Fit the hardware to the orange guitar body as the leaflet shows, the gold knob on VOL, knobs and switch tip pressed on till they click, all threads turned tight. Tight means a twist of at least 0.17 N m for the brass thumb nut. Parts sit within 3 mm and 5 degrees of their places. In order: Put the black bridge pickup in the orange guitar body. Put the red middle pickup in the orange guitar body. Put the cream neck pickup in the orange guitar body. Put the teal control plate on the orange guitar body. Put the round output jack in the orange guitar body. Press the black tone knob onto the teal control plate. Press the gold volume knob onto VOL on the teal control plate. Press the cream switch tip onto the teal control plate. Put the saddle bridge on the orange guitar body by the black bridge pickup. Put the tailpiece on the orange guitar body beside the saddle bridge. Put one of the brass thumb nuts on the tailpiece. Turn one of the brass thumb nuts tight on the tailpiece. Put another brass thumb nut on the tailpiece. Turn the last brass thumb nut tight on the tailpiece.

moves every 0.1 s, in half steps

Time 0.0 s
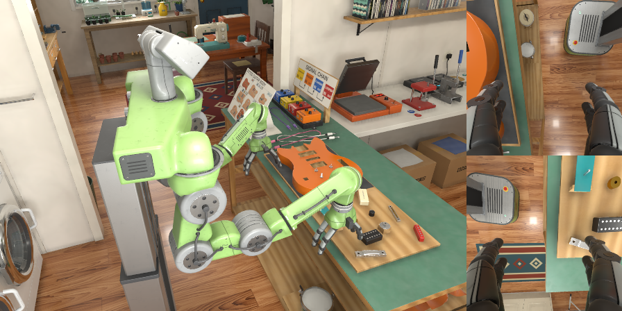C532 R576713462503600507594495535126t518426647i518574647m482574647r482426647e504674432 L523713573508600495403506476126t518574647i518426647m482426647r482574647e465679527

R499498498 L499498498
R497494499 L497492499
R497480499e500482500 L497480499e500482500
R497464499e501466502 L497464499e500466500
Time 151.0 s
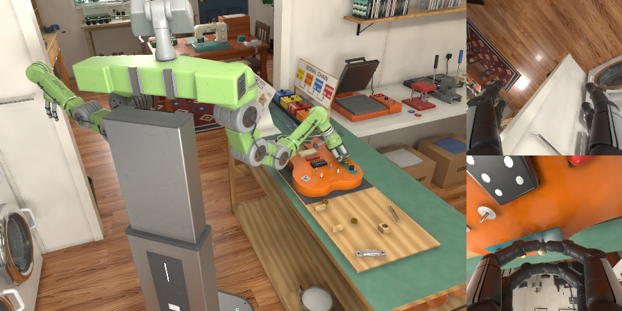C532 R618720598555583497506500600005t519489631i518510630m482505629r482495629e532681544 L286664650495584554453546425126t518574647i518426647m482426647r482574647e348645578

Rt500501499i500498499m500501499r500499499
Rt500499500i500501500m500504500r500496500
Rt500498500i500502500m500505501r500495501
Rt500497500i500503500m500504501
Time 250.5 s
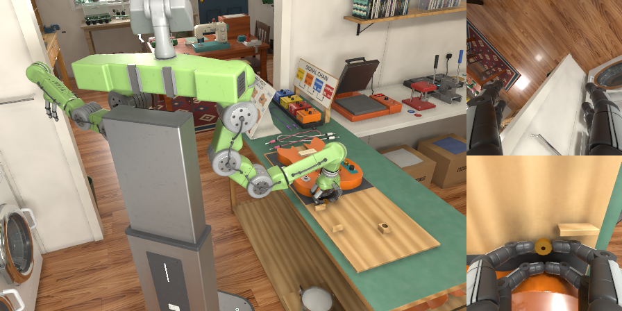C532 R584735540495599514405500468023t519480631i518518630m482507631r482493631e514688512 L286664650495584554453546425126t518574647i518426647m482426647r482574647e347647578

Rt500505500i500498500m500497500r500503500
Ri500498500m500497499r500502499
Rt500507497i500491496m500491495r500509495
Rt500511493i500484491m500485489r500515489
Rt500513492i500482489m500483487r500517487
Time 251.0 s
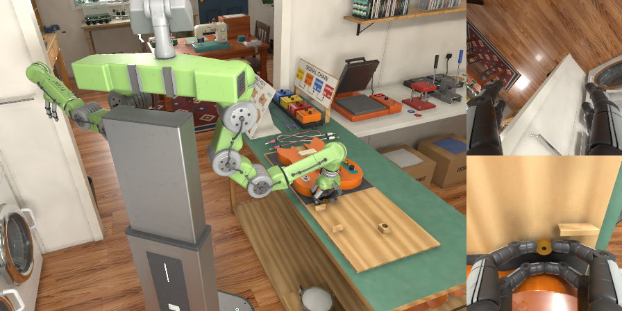C532 R584735540495599514405500468019t519483631i518518630m482506630r482494630e514688512 L286664650495584554453546425126t518574647i518426647m482426647r482574647e347647578

Rt500514492i500480488m500481487r500519487
hold
hold
R501486497
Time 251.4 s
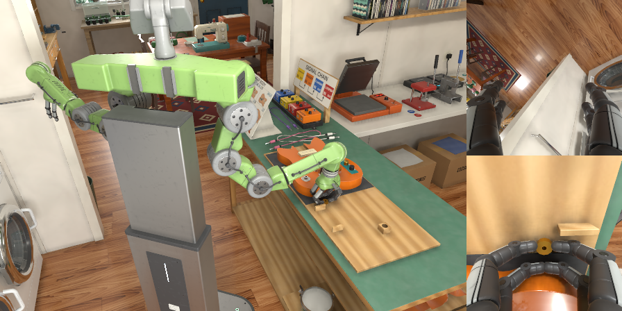C532 R584735540495599514405500468019t519483631i518518630m482506631r482494630e514688512 L286664650495584554453546425126t518574647i518426647m482426647r482574647e347647578

R501470497
R503458498
R503452498500498500500t499515492i500478488m500480486r500520486
R500450500499486498500t499515491i500478487m500480485r500520485
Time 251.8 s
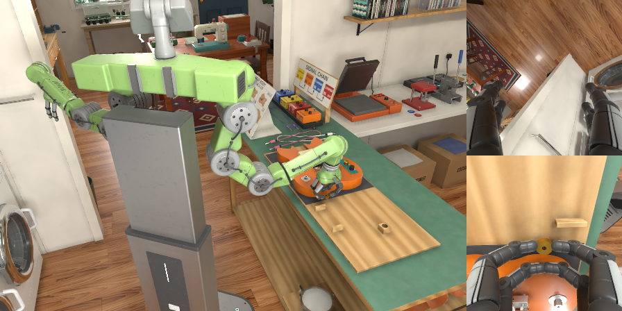C532 R584727540496599514405500468019t519484631i518518631m482506631r482494631e515685512 L287664650495584554453545425126t518574647i518426647m482426647r482574647e347647578

R499452503496470498500
R501454506496452498500
R500458512496438498500
R500466516497432495500
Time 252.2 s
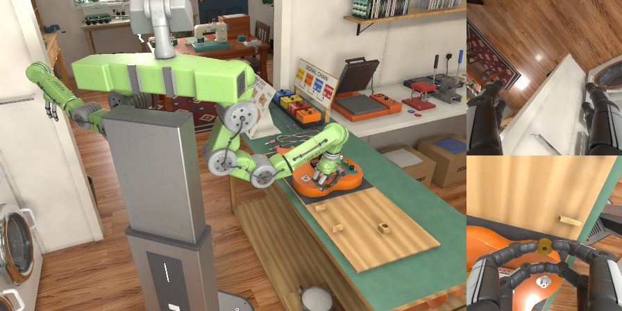C532 R583717542494599509421501438019t518484631i518518631m482506631r482494631e517677513 L286664650495584554453546425126t518574647i518426647m482426647r482574647e347647578

R501472521498430497500
R502478522496428498500
R500484523496428498500
R499490522497430499500
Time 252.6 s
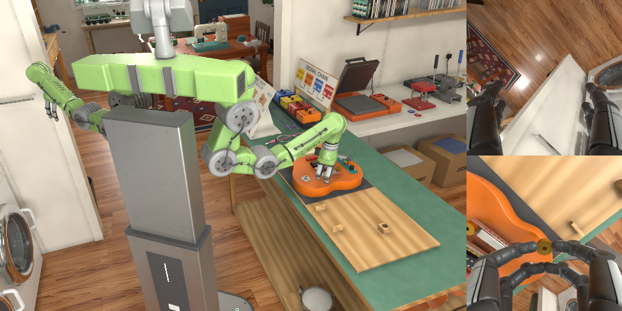C532 R583712547493600503464501407019t518484631i518518631m482506631r482494631e519669516 L286664650495584554453545425126t518574647i518426647m482426647r482574647e347647578

R499492522498430501500
R499496522498430501500
R499498522497430502500
R502498522498430504500
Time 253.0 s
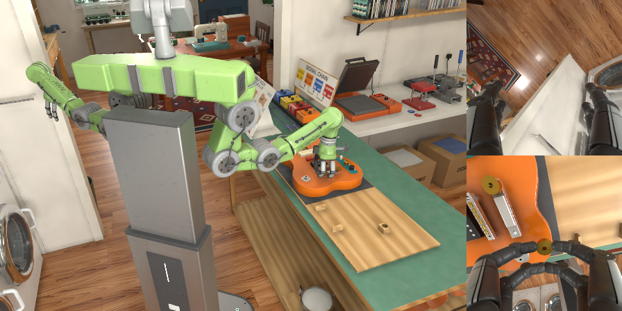C532 R582711552492600496517498401019t518484631i518518631m482506631r482494631e520664519 L286664650495584554453545425126t518574647i518426647m482426647r482574647e347647578

R504498526499430505500e516486519
R505500527499432505500e517494520
R506500526500438504500
R505500525500452504500
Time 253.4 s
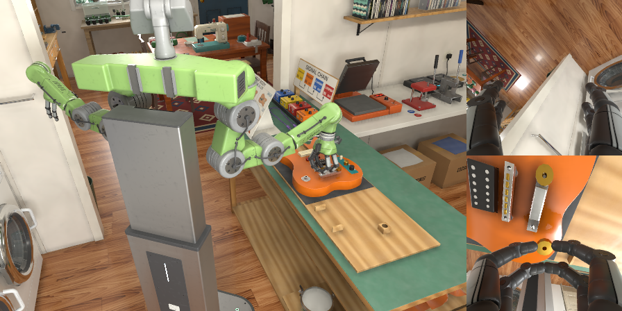C532 R583711558492599491563498422019t518484631i518518631m482506631r482494631e524661524 L287664650495584554453545425126t518574647i518426647m482426647r482574647e347647578

R505500520500466504500
R504500514499478503500
R503502510501486502500
R503502505501490502500
